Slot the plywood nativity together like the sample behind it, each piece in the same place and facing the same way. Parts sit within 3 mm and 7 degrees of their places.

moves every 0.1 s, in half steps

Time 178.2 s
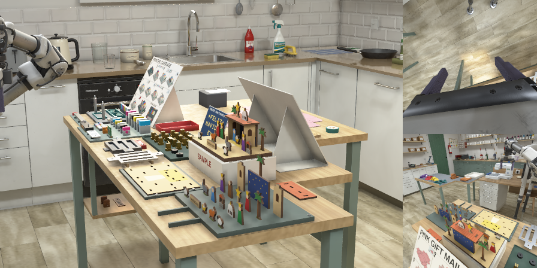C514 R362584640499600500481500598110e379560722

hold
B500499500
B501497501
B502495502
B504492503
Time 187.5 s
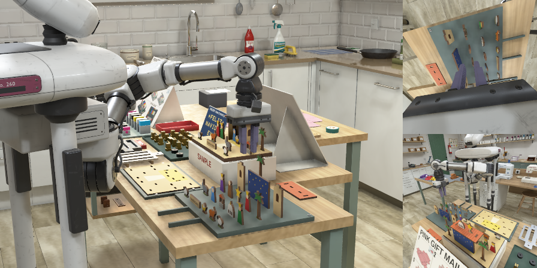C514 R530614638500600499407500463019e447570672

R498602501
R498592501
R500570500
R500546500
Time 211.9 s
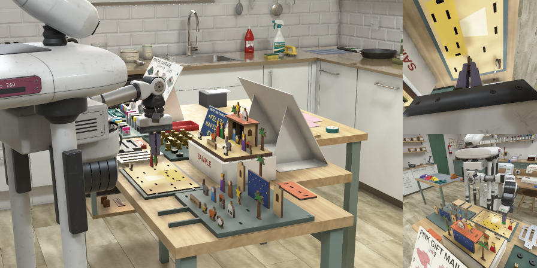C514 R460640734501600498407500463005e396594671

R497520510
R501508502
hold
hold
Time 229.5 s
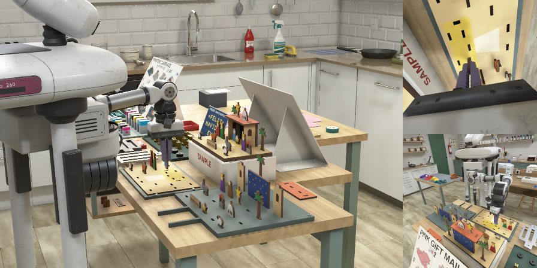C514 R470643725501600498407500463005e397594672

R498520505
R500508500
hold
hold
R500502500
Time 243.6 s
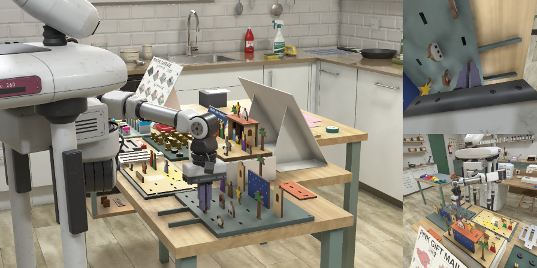C514 R500649635500600499407500463005e419583676

R491464527
R481472551
R471484578
R466494593
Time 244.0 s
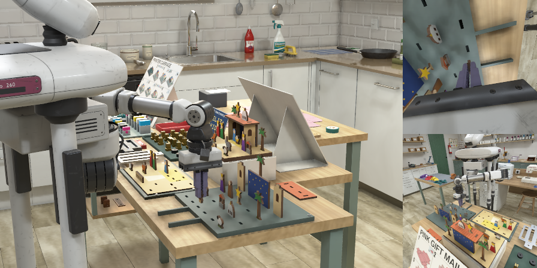C514 R497643645500600499407500463005e410582674

R463500601
R463502601
R463500601
R465500600
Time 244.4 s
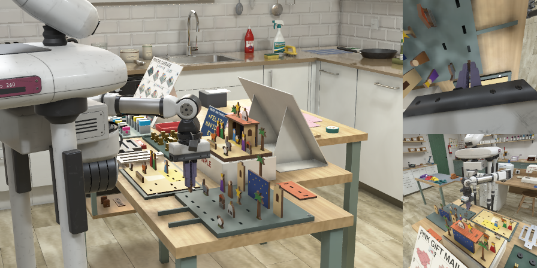C514 R489643666501600498407500463005e398586671

R465500600
R463500601
R463500601
R465502600
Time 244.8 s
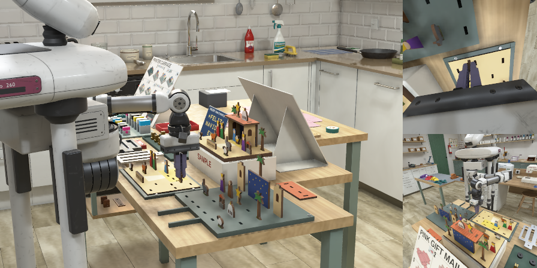C514 R482643688501600498407500463005e393589669

R465502600
R464500598
R466502593
R470508585
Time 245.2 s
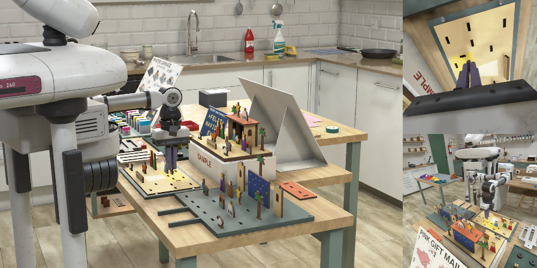C514 R474643708501600498407500463005e392591669

R480518558
R490524528
R497518510
hold
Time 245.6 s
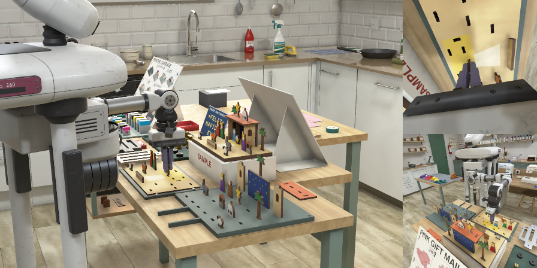C514 R472647717501600499407500463005e393594670

hold
hold
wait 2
R500504500
R500506500
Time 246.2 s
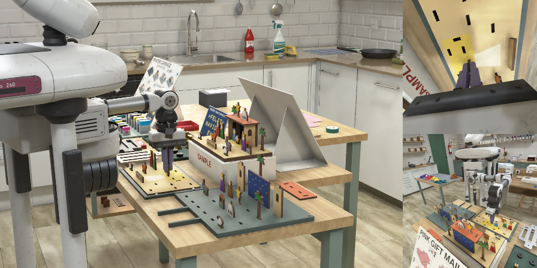C514 R472648717501600499407501463005e393594670

R500510500
R502512499500498500500
R500516500
R500516500
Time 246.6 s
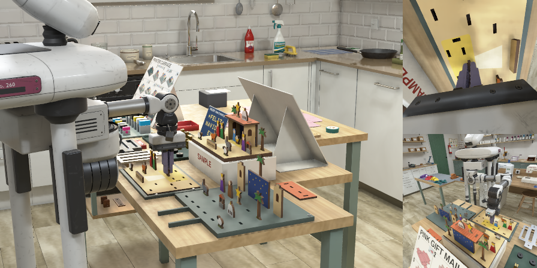C514 R472650717501600499407500462005e393595670

R500512500
R500510500
hold
hold
R500506500
R500502500500500500515
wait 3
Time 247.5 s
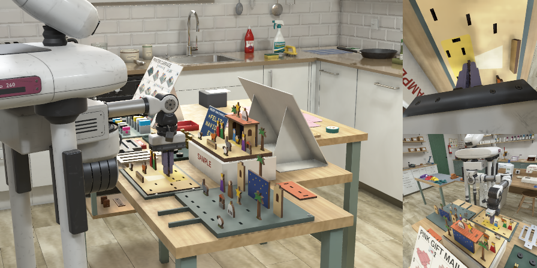C514 R472650717501600499407501462012e393595670

hold
hold
R500494500
R500478500
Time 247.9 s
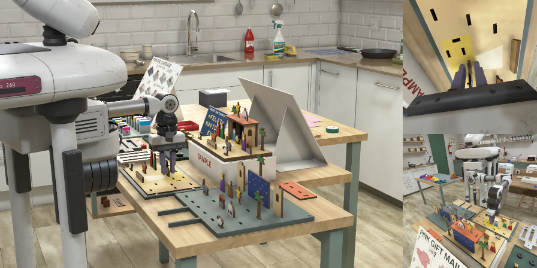C514 R472650717501600499407501462020e393595670

R500460500
R503442497
R512434491
R532446468
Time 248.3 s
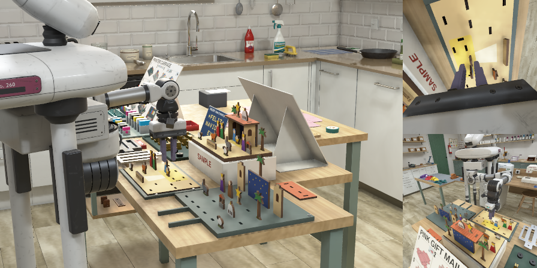C514 R473638715501600499407501462020e394589670

R553466444
R568484428
R575494423
R578500419
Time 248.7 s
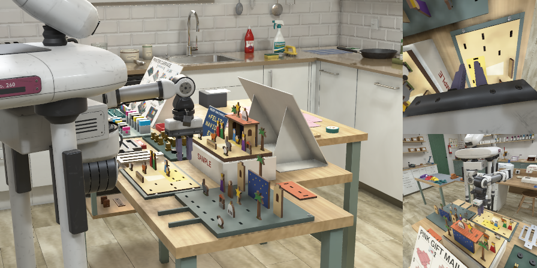C514 R488635700501600499407500462020e400585672

R577500418
R575498418
R576498420
R578498419
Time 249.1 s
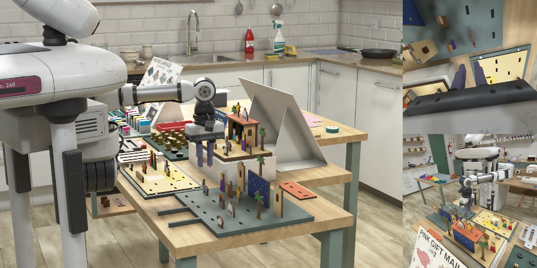C514 R503634682500600499407500462020e411583675

R578500419
R573502424
R565508431
R543518452
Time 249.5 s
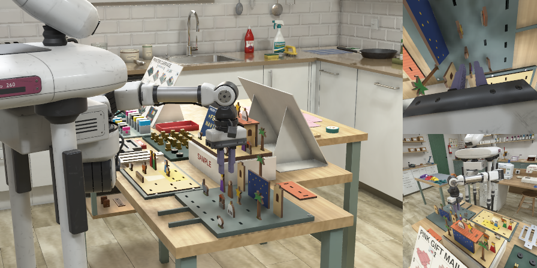C514 R518635667500600499407500462020e426581676

R523524476
R508518493
hold
hold
hold
